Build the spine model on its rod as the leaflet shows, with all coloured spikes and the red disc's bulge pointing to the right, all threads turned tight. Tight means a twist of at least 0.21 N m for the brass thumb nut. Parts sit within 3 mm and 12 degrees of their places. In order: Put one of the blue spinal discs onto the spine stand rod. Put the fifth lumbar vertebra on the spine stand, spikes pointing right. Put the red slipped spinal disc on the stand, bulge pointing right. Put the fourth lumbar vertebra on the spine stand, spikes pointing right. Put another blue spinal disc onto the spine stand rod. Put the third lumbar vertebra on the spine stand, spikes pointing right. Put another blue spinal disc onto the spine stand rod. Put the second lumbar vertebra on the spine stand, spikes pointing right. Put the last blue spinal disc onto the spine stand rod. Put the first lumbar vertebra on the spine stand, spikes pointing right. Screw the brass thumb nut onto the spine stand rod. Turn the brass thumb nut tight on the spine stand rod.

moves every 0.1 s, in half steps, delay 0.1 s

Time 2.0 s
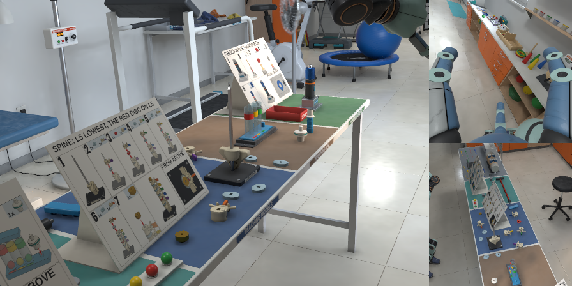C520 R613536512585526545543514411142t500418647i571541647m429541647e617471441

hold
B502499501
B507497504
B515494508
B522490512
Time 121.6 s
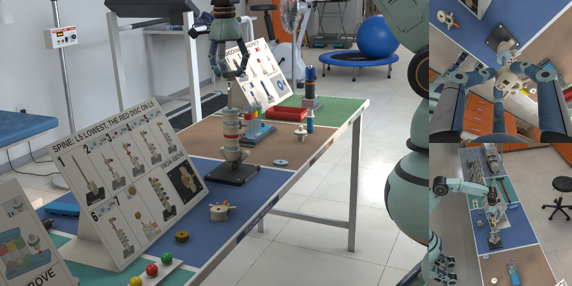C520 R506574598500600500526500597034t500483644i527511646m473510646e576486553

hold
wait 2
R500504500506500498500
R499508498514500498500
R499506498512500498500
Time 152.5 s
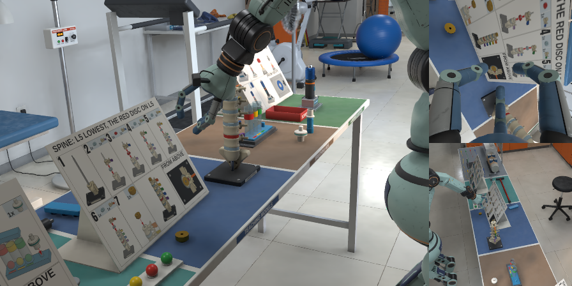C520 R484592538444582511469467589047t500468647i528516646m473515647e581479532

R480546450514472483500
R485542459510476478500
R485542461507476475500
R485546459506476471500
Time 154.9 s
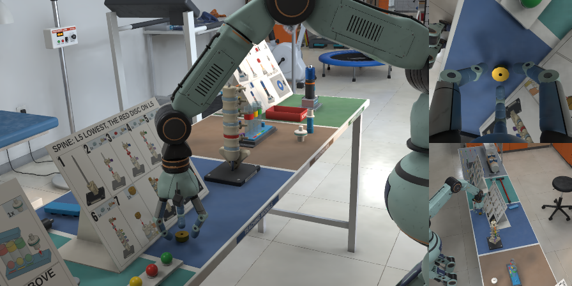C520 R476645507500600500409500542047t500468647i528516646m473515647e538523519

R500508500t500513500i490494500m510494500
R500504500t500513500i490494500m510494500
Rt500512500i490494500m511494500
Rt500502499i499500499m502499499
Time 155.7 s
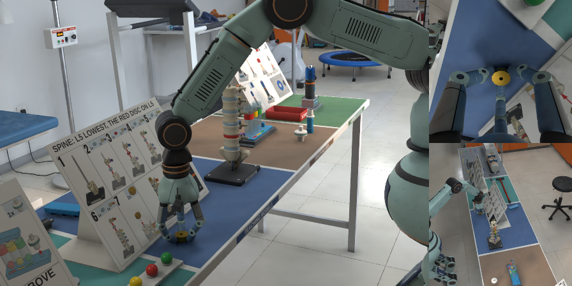C520 R476648507500600500409500542027t500480647i519511646m481511646e537524519

Rt500506498
Rt500504498i496498498m505496498
R501496502
R502478508
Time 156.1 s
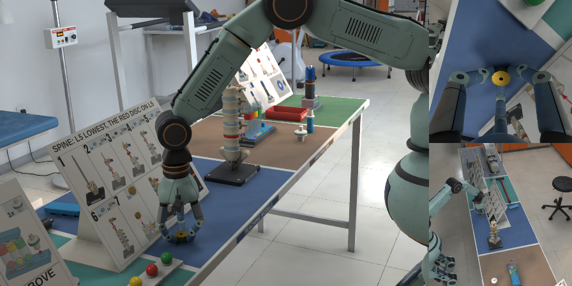C520 R476648507500600500409500542027t500480647i519511646m481511646e537524519

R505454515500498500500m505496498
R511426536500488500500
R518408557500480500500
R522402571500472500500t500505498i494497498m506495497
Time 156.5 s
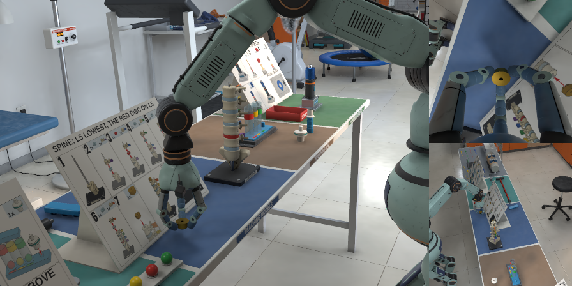C520 R477638511500600500408500539027t500480646i519511646m481511646e540517522

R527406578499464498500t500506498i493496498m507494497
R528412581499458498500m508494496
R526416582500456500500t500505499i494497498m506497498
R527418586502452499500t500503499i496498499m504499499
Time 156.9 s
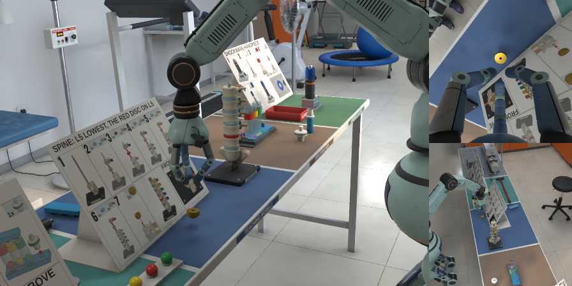C520 R483618528499600499401499514015t500485645i514508644m486507644e551501530

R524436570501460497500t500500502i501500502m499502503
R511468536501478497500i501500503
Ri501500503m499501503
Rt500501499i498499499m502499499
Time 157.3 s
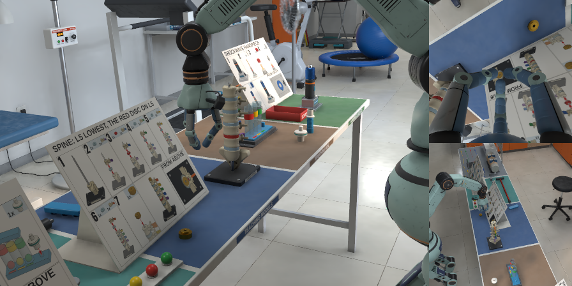C520 R487605542499600500401499487013t500486646i513507645m487507646e560494536

R500500500500500500500t500500501i499499500m501499500
R499500496501496502500t500499500i501500500m499500500
R493504477504486501500t500493501i506504501m494504501
R484510455511472501500t500485500i513508501m487508501
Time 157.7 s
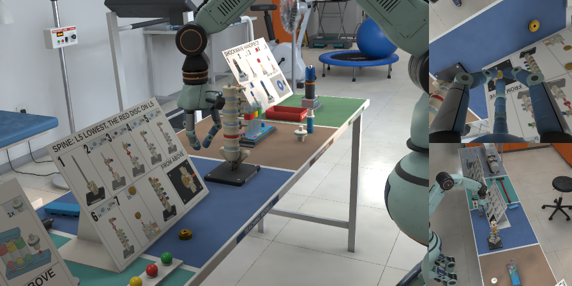C520 R487605541499600500401499485012t500486647i512507646m488507646e560494536

R477514434518452503500t500483500i515509500m485509500
R474514424523436501500t500487500i512507500m488507500
R475510428527432498500
R477510434526432496500
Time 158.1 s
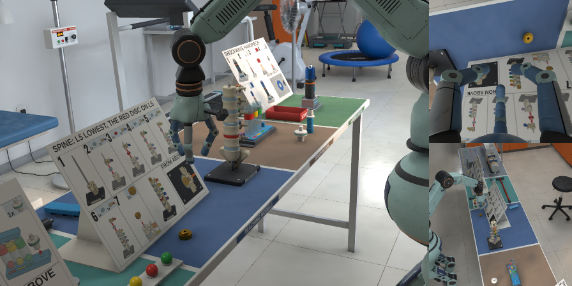C520 R482607528496599512412503452045t500469647i526515647m474515646e556496527

R478510436527432493500
R482516443528432489500
R486532456529432487500
R492550473531436484500
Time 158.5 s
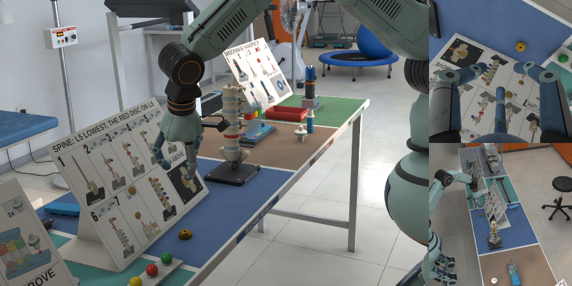C520 R478610515491595530448521417051t500466647i529517647m471517647e552501516

R496564489532436482500
R500574500533438477500
R503586503532440475500
R503588501529448478500
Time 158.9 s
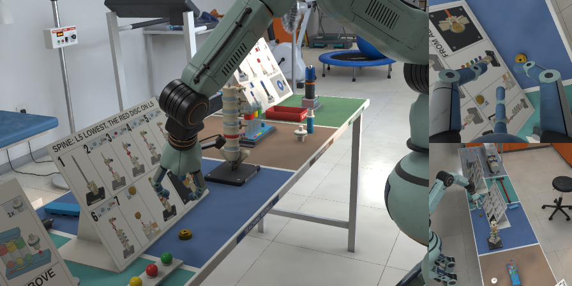C520 R476623512486588546497546411051t500466647i529517647m471517647e546511508

R503570501517470488500
R503548501507488496500
R501522502
R500506500
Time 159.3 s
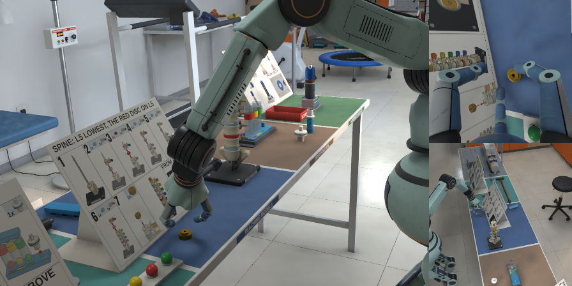C520 R477638512483582555525557422051t500466647i529517647m471517647e540522503

hold
hold
hold
R500506500
R502510499
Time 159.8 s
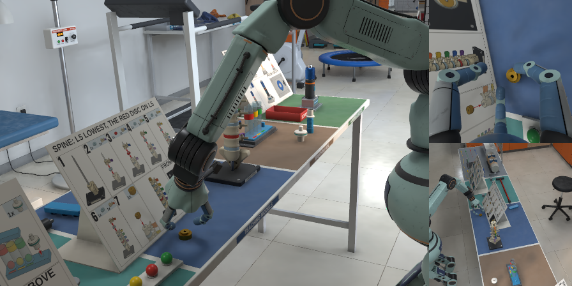C520 R477639512483582555524557422051t500466647i529517647m471517647e540523503

R502512499
R499510498
R499510498
R502512499
